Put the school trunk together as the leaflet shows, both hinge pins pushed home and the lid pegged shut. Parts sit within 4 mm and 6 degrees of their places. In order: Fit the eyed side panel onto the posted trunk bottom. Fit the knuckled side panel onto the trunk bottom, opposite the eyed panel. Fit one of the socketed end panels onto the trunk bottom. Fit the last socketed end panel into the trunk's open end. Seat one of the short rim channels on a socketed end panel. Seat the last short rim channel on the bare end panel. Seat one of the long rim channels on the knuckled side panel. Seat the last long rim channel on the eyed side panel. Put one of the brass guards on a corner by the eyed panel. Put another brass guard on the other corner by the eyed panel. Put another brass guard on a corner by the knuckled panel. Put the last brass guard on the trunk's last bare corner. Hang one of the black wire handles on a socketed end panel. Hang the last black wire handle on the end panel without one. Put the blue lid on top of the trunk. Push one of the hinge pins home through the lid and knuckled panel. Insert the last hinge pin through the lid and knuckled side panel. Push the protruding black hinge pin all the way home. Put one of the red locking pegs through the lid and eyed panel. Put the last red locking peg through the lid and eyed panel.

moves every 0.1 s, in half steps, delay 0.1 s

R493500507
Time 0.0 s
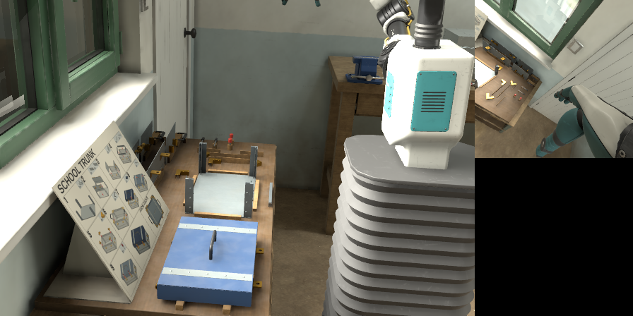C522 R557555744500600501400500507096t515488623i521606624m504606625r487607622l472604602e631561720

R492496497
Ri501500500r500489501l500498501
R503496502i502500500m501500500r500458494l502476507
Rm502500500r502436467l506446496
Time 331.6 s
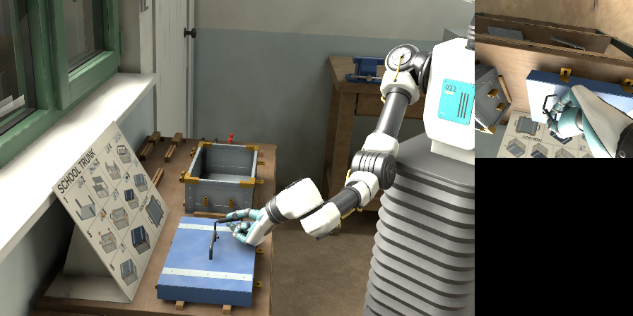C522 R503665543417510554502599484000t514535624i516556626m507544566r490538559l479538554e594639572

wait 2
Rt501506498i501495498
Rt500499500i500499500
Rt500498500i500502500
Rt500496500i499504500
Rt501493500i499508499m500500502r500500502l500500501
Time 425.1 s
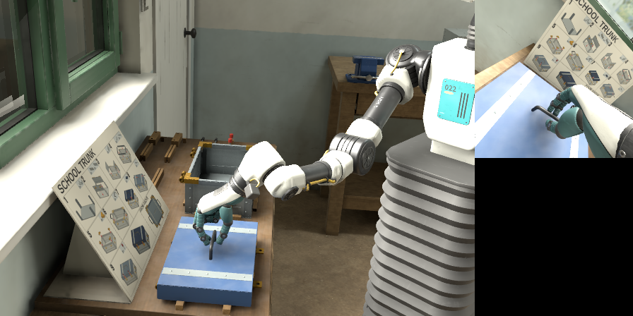C522 R493666523501600500400501507011t515534625i523560626m506560626r490540566l479539559e579628573

Rt500505500i500493500m500494500
R504498500t500505499i500498499m500499499
R504498500i500496498m500497498
Rt501513495i498493496m499493496r500500498l500500498
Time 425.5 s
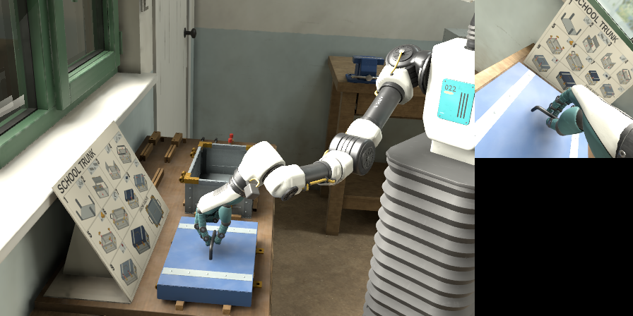C522 R493666523501600500400501507004t515538625i524557626m507558626r490540566l479539559e579629573

Rt502520492i498488496m499489495r500500497
Rt503521490i497487495m499488494l501500497
Rt503520491r500500497
Rt502519492i497488495m499490495r500500497l501501498
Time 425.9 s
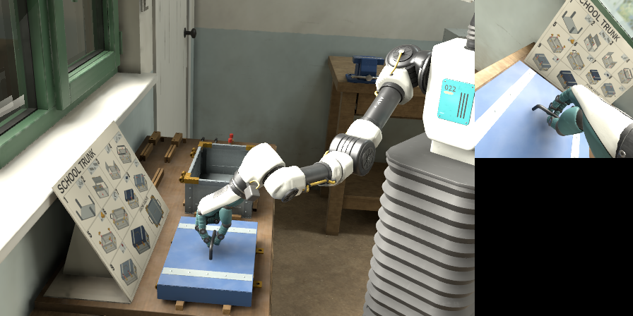C522 R493667523501600500400501507000t516543623i524555625m506553624r490540563l479539557e579629573

Rt501515493m499494497l500500498
Rt502515494r500500497l500500498
hold
Rr500501497l500501498
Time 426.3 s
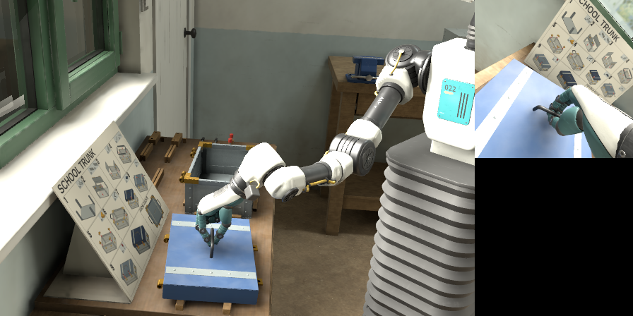C522 R493667523501600500400501507000t515544622i523554625m505552623r490540560l479540554e579629573

hold
hold
R502490501r499501498l500501498
R502488501
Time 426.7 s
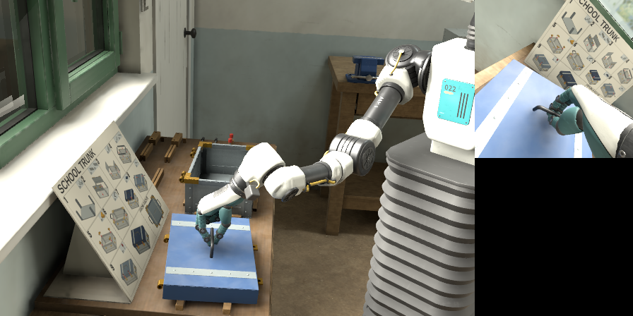C522 R493667523501600500400501507000t515544622i523554625m505552623r490541558l479541553e579629573

hold
R504490500t502515493r500502499
hold
hold
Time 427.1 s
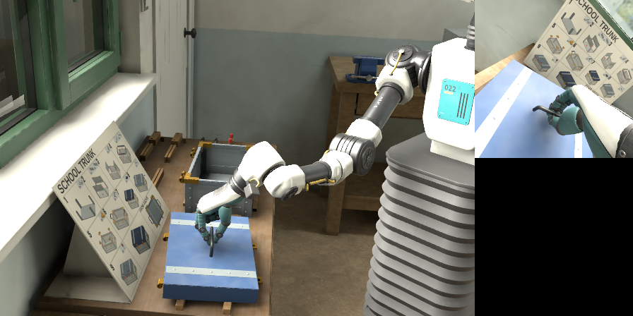C522 R493666523501600500400501507000t515544622i523554625m505552623r490542556l478541551e579629573

Rt500503499i498489495r500498501l501499502
Rt504518491
Rt504519491l501499502
Ri498491497m500495498r500498501l501498501
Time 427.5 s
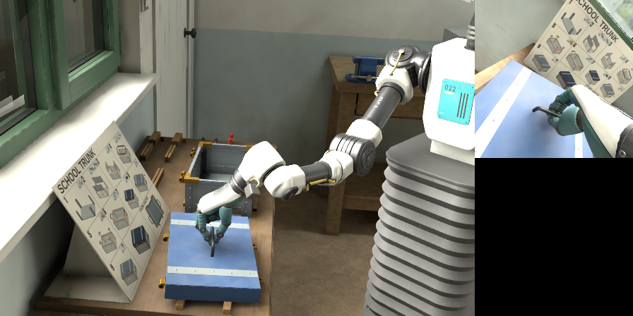C522 R493666523501600500400501507000t515544622i523552624m505551623r490541557l479540552e579629573

Ri498490496r500498501l501498501
Rt503517492r500498501l501498501
Rm500494497r500498501l501499501
hold
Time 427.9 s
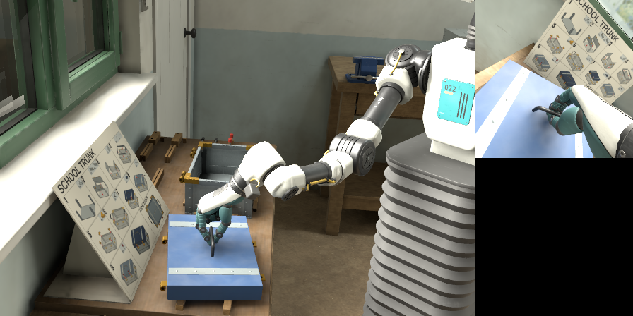C522 R493666523501600500400501507000t515545622i523553625m505552624r490539558l479538554e579629573

hold
R503476499
R503458502500498500500
R505438503499494502500
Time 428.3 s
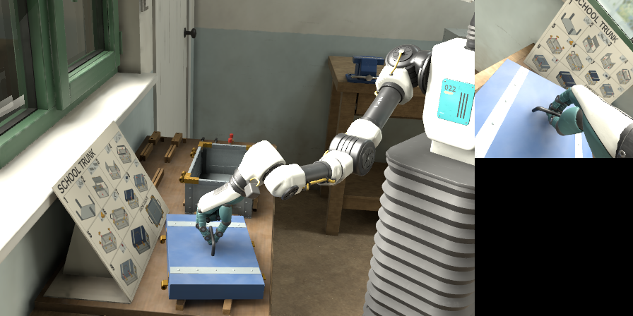C522 R493665523501600500400501507000t515545622i523553625m506552624r490538559l479538554e579629573

R507424507502490501500
R510408511502486501500
R511396512500482500500
R511398512500482500500
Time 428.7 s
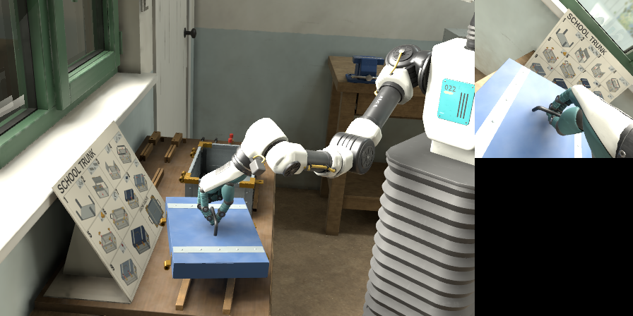C522 R494651525500600501400500500000t515545622i523553625m506552624r490538559l479538554e578627572

R511408512500484500500
R510428511500488500500
R506444509500490500500
R505466503
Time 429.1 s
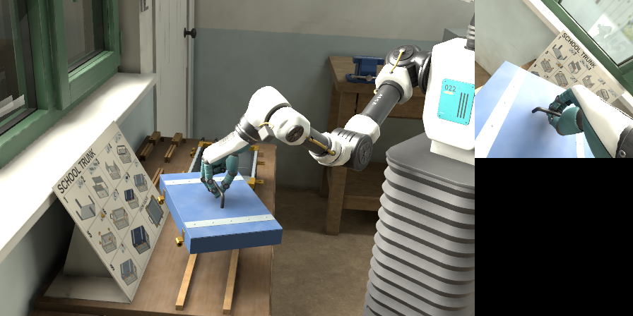C522 R495636527500600500401500490000t515545622i523553625m506552624r490538559l479538554e576625572

hold
R504492500
hold
hold
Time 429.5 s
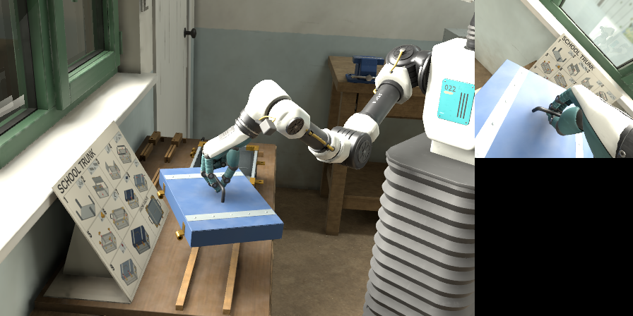C522 R495633527501600500401501488000t515545622i523553625m506552624r490538559l479538554e576624571

hold
hold
R504496500
hold
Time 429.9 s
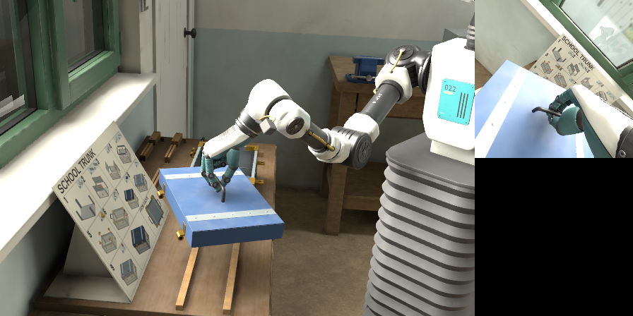C522 R496633527501600500401501488000t515545622i523553625m506552624r490538559l479538554e576624571

hold
hold
hold
B497496494
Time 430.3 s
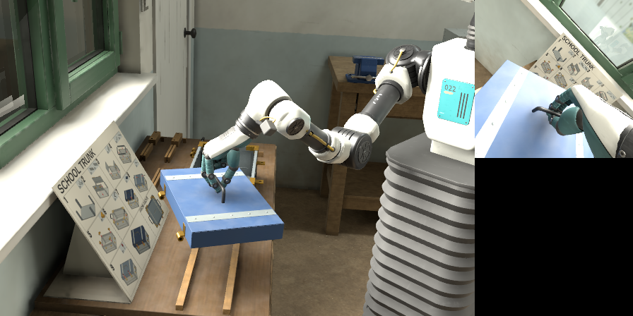C522 R496634527501600500401501488000t515545622i523553625m506552624r490538559l479538554e576624571

B491489483
R501492506 B483481469
R502492513499500502500 B476475458
B472470450
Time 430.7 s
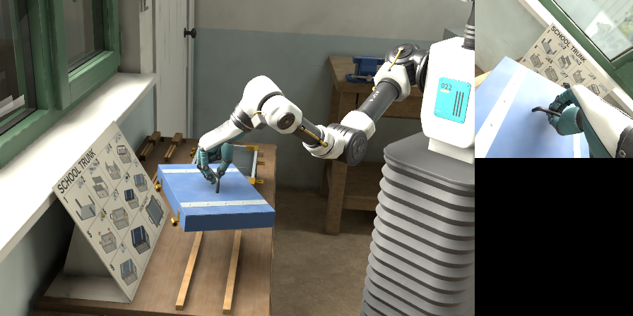C522 R490634549501600501400501496000t515545622i523552624m506552624r490538559l479538554e574624588

R503492507 B469467445
B468466442
B469466443
B474467450
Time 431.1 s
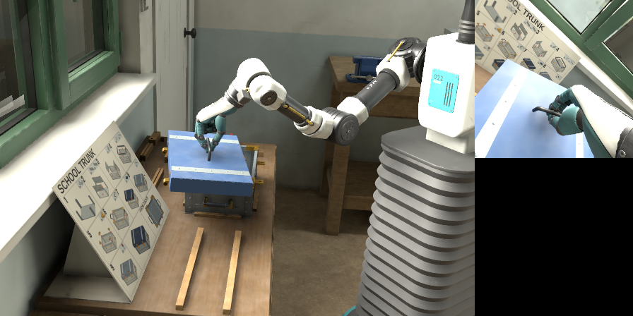C522 R488632589499600501401499510000t515545622i523553625m506552624r490538559l479538554e573624612

B480473460
B485482471
B491492485
hold
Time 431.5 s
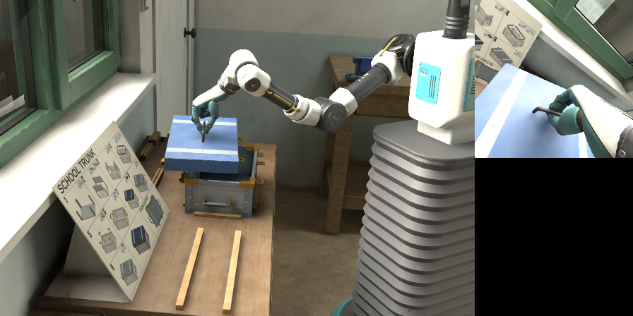C522 R482635625501600500402501521000t515545622i523553625m506551624r490538559l479538554e574624638

hold
hold
R496496510
hold
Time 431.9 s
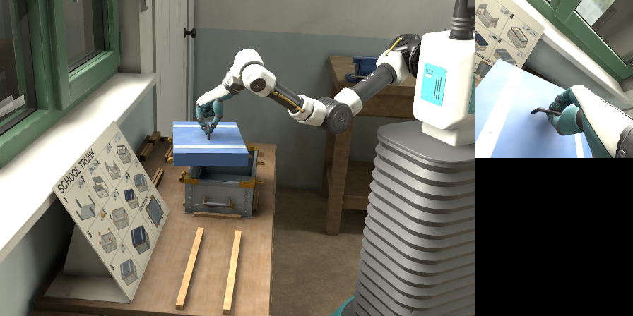C522 R484634622501600501402500521000t515546621i523552624m506552624r490538559l479538554e575624639

R505494503m500495498l500500501
hold
R506490494m500495498
hold
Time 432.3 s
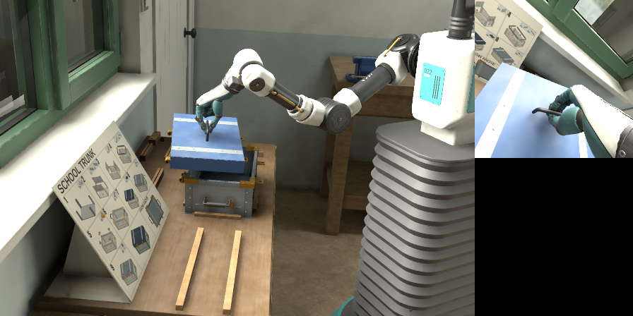C522 R484634623500600500402500521000t515546622i523552624m506552624r490538559l479538555e575624639

hold
R502496501
R503496499
hold
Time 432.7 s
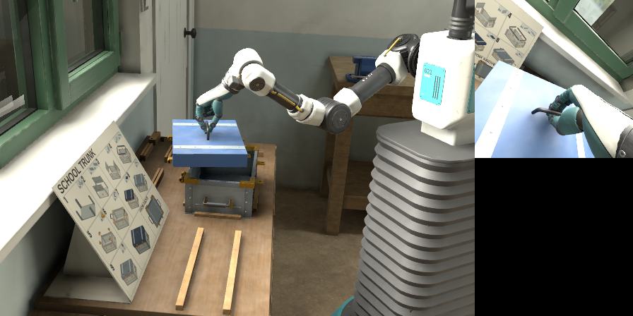C522 R484634623500600500402500521000t515546621i523552624m506552624r490538559l479538555e575624639

R510494499500498500500
R527496505500494500500
R543502510500488500500
R551504513500486500500
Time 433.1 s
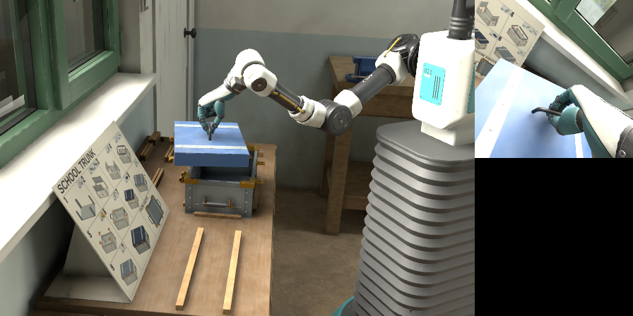C522 R487635623501600500402501519000t515546621i523552624m506552624r490538559l479538555e576626639

R548502511500486500500
R532498506
hold
hold
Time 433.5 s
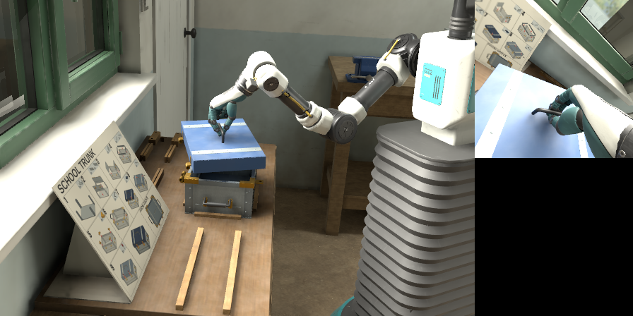C522 R494636625500600500401500511000t515546621i523552624m506552624r490538559l479538555e581633640

hold
R503496499
hold
hold
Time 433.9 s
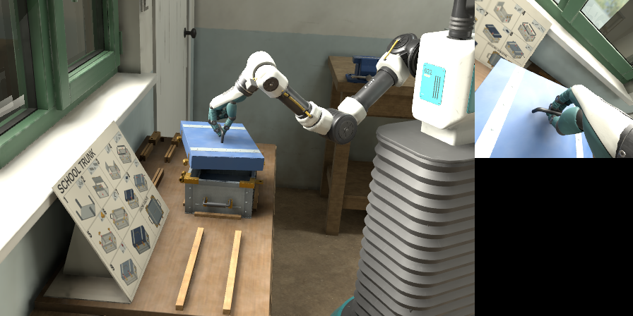C522 R494637625501600500401501511000t515546621i523552624m506552624r490538559l479538555e581633640

hold
hold
hold
hold
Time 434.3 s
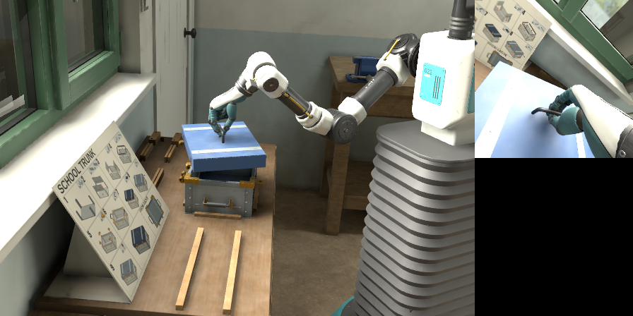C522 R494637625501600500401501511000t515546621i523552624m506552624r490538559l479538555e581633640

hold
hold
hold
hold
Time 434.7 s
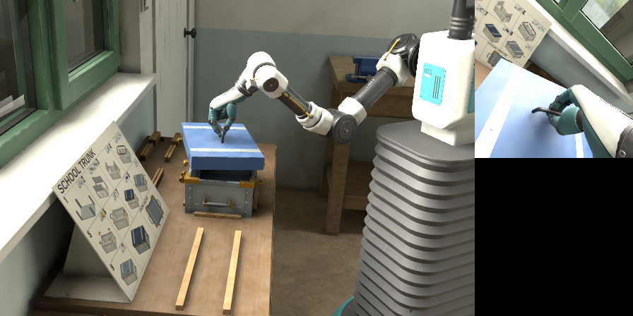C522 R494637625501600500401501511000t515546621i523552624m506552624r490538559l479538555e581633640

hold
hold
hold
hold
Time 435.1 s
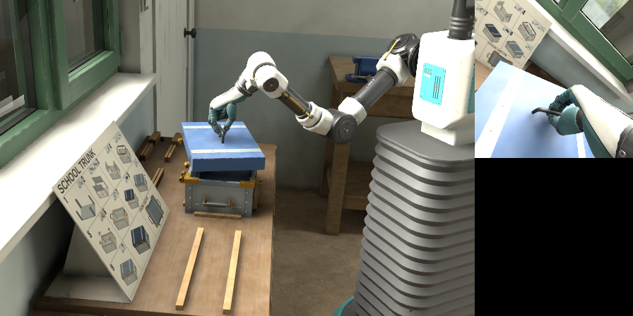C522 R494637625501600500401501511000t515546621i523552624m506552624r490538559l479538555e581633640

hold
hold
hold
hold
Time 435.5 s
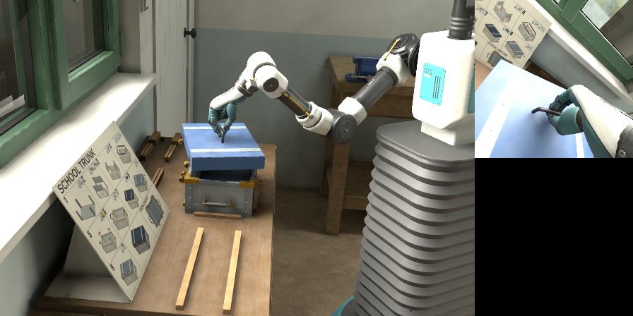C522 R494637625501600500401501511000t515546621i523552624m506552624r490538559l479538555e581633640

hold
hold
R506492499500502500500
R508494498502506501500
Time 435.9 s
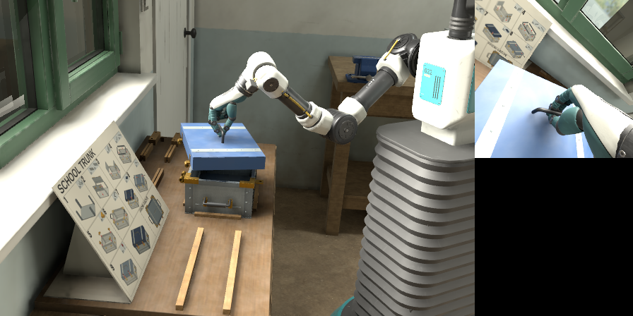C522 R494637625501600500401501511000t515546621i523552624m506552624r490538559l479538555e581633640

R508494498502506501500
hold
hold
R503496499
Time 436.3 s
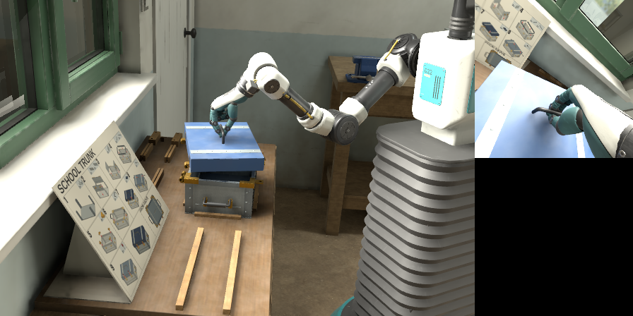C522 R495637625501600501401501514000t515546621i523552624m506552624r490538559l479538555e582633639

hold
hold
hold
hold
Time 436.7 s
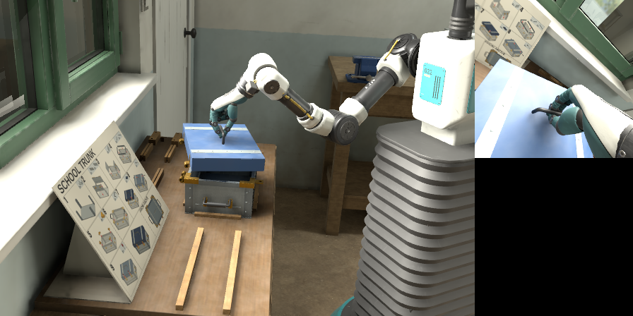C522 R495637625501600501401501514000t515546621i523552624m506552624r490538559l479538555e582634639

hold
hold
hold
hold
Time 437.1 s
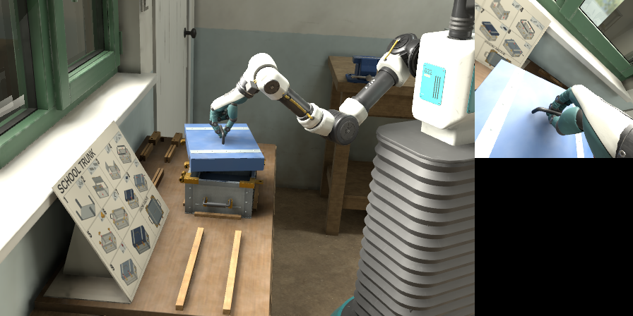C522 R495637625501600501401501514000t515546621i523552624m506552624r490538559l479538555e582634639

hold
hold
hold
hold
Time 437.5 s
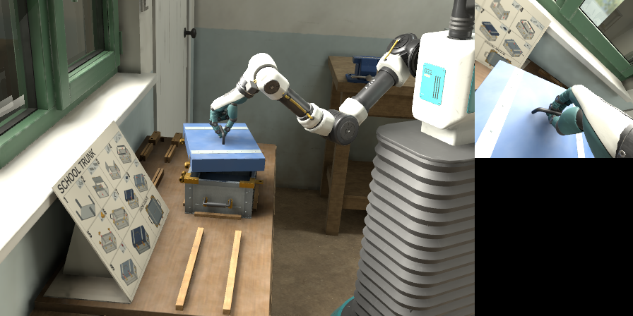C522 R495637625501600501401501514000t515546621i523552624m506552624r490538559l479538555e582634639

hold
R506494499500504500500
R508494498500508500500
R509496496500512500500
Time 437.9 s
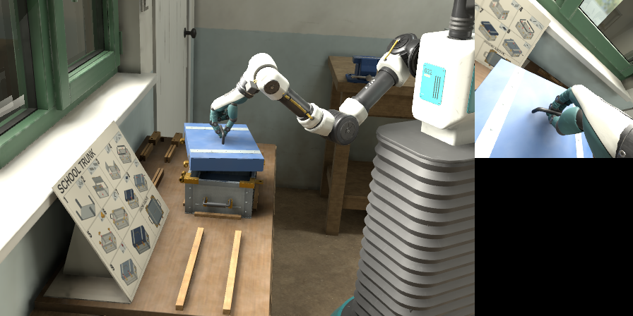C522 R495637625501600501401501516000t515546621i523552624m506552624r490538559l479538555e582634639

R509496496502516501500
R512496496502518501500
R512496496502518501500
R512496496500516500500
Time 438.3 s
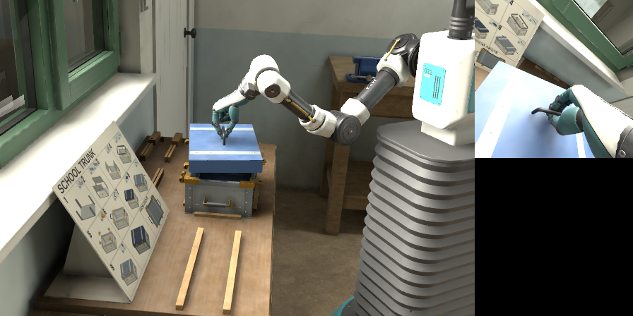C522 R496638624501600501403501526000t515546621i523552624m506552624r490538559l479538555e583633637

R511496497500516500500
R511496497502514501500
R509496496502512501500
R507494497500508500500
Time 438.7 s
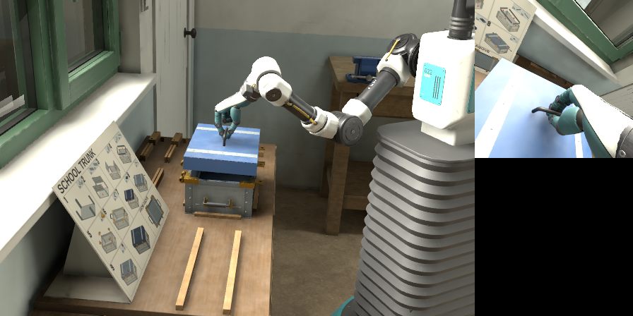C522 R498639624501600502407500535000t515546621i523552624m506552624r490538559l479538555e584633635

R504492498500504500500
R503492499
hold
hold
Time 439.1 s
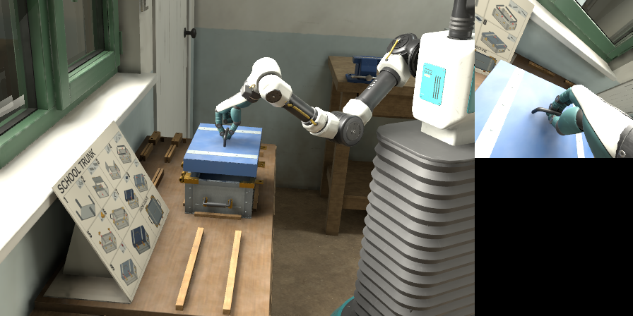C522 R498639624501600502408501538000t515546621i523552624m506552624r490538559l479538555e585633635

hold
hold
R503494499
R503498499
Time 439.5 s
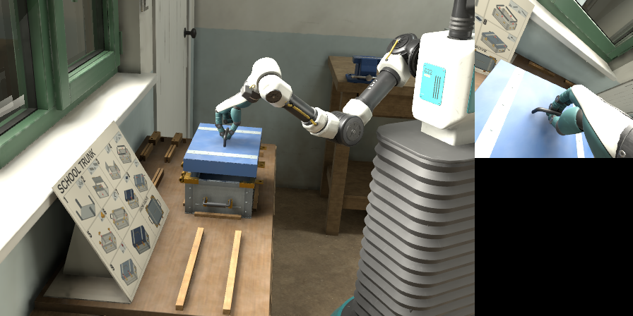C522 R498639624501600502407501538000t515546621i523552624m506552624r490538559l479538555e585633635

R500502500
R500504500
R500504500
R503504499
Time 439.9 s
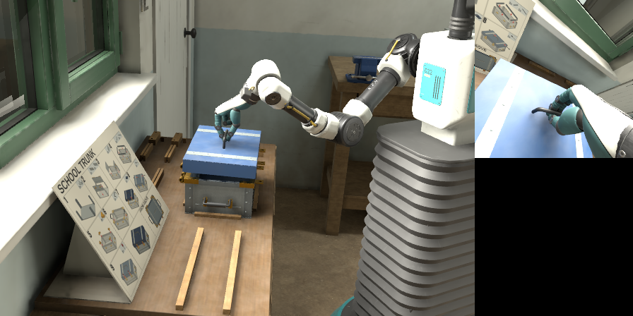C522 R498641624501600502407501538000t515546621i523552624m506552624r490538559l479538555e585633635

R503504499
R503504499
R503504499
R503504499
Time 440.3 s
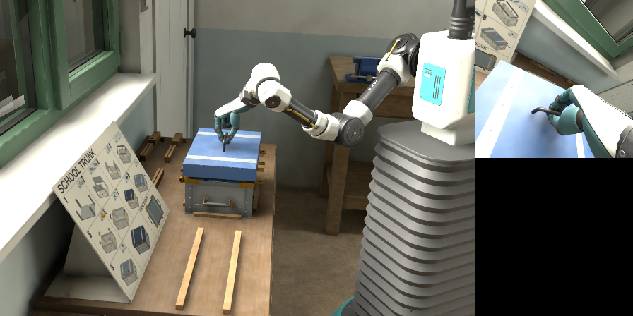C522 R498643624501600502407501538000t515546621i523552624m506552624r490538559l479538555e585634636

R503504499
R503504499
R503504499
R503504499
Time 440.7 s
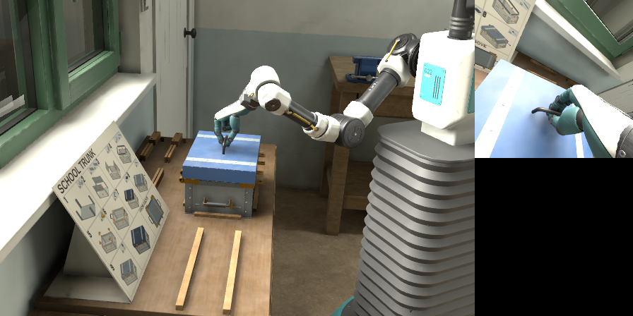C522 R498645624501600502407501538000t515546621i523552624m506552624r490538559l479538555e586635636

R503504499
R503504499
R503504499
R503504499
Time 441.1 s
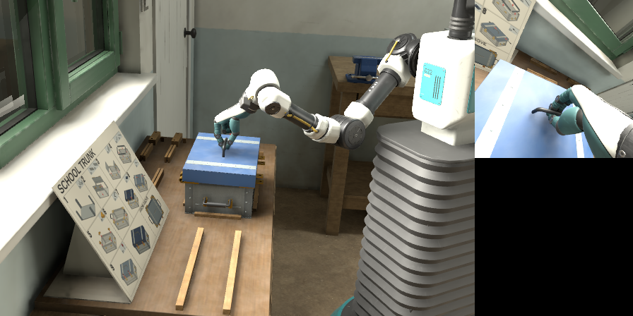C522 R498647624501600502407501538000t515546621i523552624m506552624r490538559l479538555e587636636

R503502499
hold
hold
R503498499
hold
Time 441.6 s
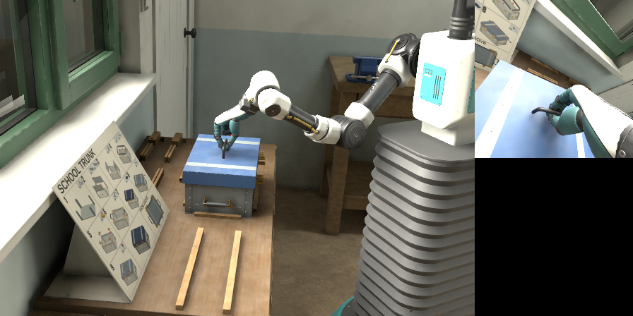C522 R498648624501600502407500538000t515546621i523552624m506552624r490538559l479538555e587637637

hold
Rt500480503i501514501m500515501r500503507l500501503
Rt500476503i501516501m500516501
Ri502516501m500517501
Rt500489501i500509500l500500502
Ri499504500
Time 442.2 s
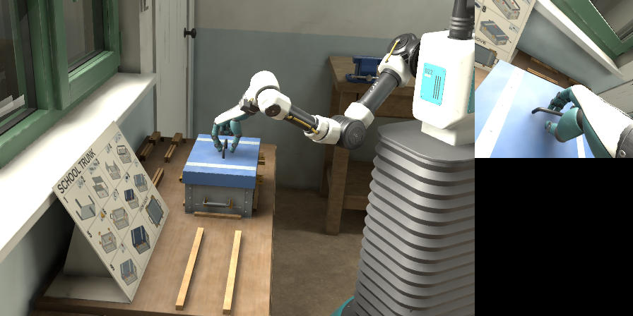C522 R498648624501600502407500538028t515525624i525568625m506568625r490540566l479539558e587637637

hold
Rl500501501
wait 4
R500496500
hold
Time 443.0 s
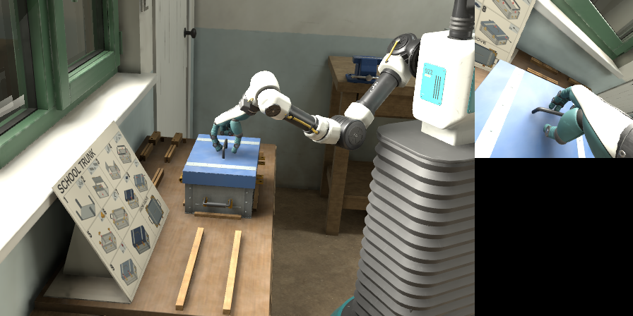C522 R498648624501600502407500538032t515523624i523570625m506570625r490540566l478539560e587637637

R499496502
hold
hold
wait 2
R503472499
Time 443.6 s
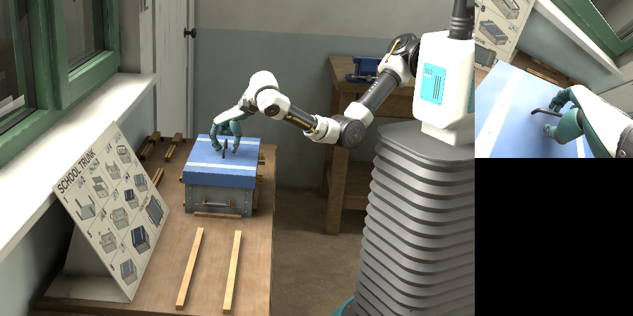C522 R497648624501600502407500538032t515523624i523570625m506570625r490540566l478539560e587637637

R503452499
R501442498
R502452497
R504468498
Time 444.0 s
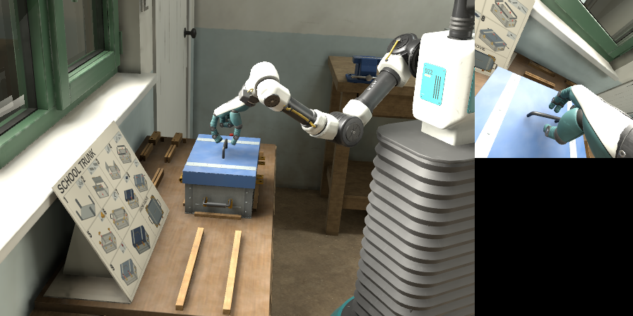C522 R497641624501600502407500538032t515523624i523570625m506570625r490541566l478539560e585634636

R503482499
hold
hold
hold
R504486498
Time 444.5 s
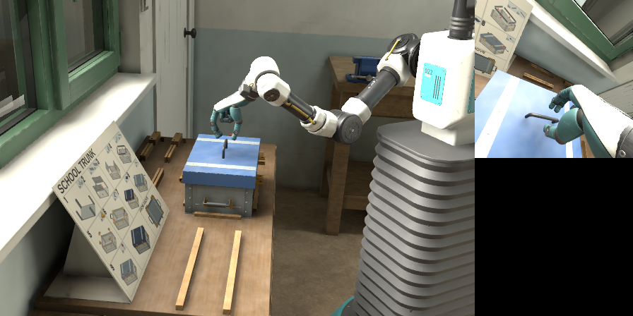C522 R497638624501600502407500538032t515523624i523570625m506570625r490540566l478539560e583632635

R504478498
R504480498
R503488499
hold
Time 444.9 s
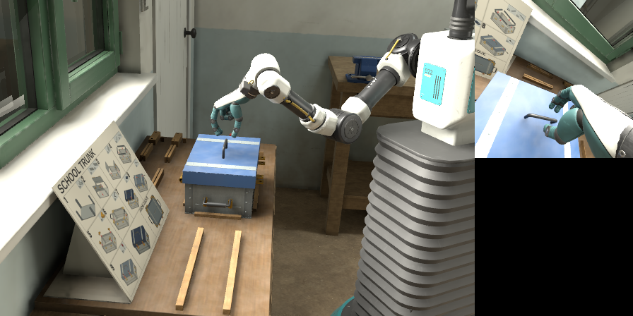C522 R497636624501600502407500538032t515523624i523570625m506570625r490540566l478539560e583631635

hold
hold
Rt500499500i500502500m500499500
Rt499492501i499511502m499492496
Rt499479502i496523502m499481479
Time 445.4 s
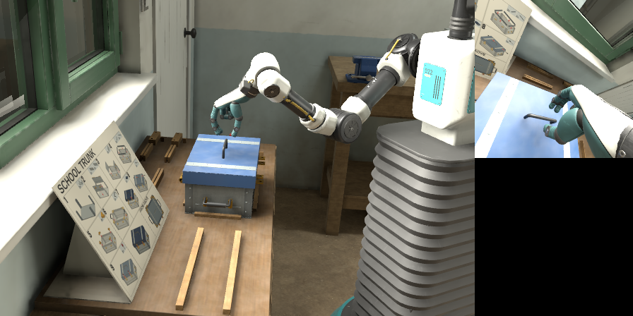C522 R497636624501600502407500538033t515523624i523571625m506570625r490540566l478539560e583631635

Rt500470499i496529499m500475460
Rt500473497i494524496m501483458
Rt501483497i495513497m501495475
Rm501498491
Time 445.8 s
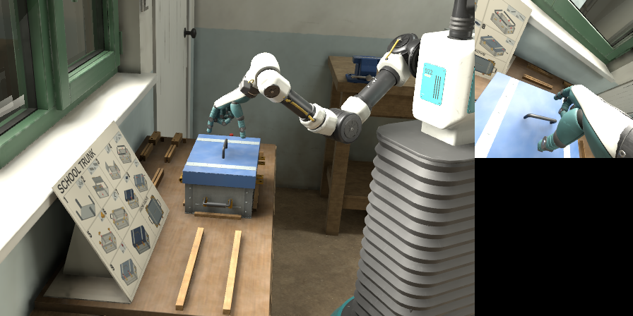C522 R497636624501600502407500538066t515492624i518603625m506544582r490540566l478539560e583631635

Rm500499495
Rm500499496
R500500514498498499500t500512501i500490501
R499506544497496501500i499488501
